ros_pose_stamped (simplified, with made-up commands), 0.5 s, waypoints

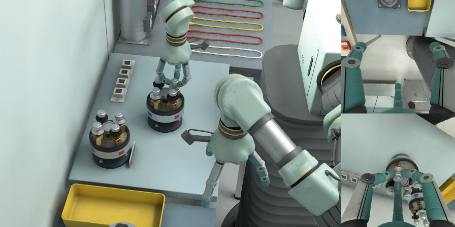R 459 -104 154, 0 0 -100, 20 98 0, 22, tips 0 -18 146, 16 9 146, -18 10 146. L 329 412 329, 0 0 -100, 45 -89 0, 142, tips 0 82 147, 71 -41 147, -71 -41 147. Base. Camera 429 1178 1266, 2 -71 -70, -100 -5 2
right_pose: {position: {x: 0.4590, y: -0.1039, z: 0.1545}, orientation: {x: -0.100, y: -0.995, z: 0.002, w: 0.001}}
right_gripper: {position: 0.0219}
right_thumb: {thumb_x: 0.0000, thumb_y: -0.0180, thumb_z: 0.1461}
right_index: {index_x: 0.0161, index_y: 0.0093, index_z: 0.1462}
right_middle: {middle_x: -0.0179, middle_y: 0.0096, middle_z: 0.1463}
left_pose: {position: {x: 0.3287, y: 0.4119, z: 0.3290}, orientation: {x: -0.973, y: -0.230, z: 0.001, w: 0.001}}
left_gripper: {position: 0.1421}
left_thumb: {thumb_x: 0.0000, thumb_y: 0.0820, thumb_z: 0.1466}
left_index: {index_x: 0.0711, index_y: -0.0411, index_z: 0.1465}
left_middle: {middle_x: -0.0711, middle_y: -0.0410, middle_z: 0.1465}
base: {forward: 0.0000, left: 0.0000, turn_left: 0.000}

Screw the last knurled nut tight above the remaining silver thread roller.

right_pose: {position: {x: 0.4599, y: -0.1036, z: 0.1539}, orientation: {x: 0.492, y: -0.871, z: 0.000, w: -0.001}}
right_gripper: {position: 0.0259}
right_thumb: {thumb_x: 0.0000, thumb_y: -0.0210, thumb_z: 0.1461}
right_index: {index_x: 0.0175, index_y: 0.0105, index_z: 0.1461}
right_middle: {middle_x: -0.0188, middle_y: 0.0112, middle_z: 0.1462}
left_pose: {position: {x: 0.3289, y: 0.4123, z: 0.3288}, orientation: {x: -0.973, y: -0.230, z: 0.001, w: 0.002}}
base: {forward: 0.0000, left: 0.0001, turn_left: 0.000}
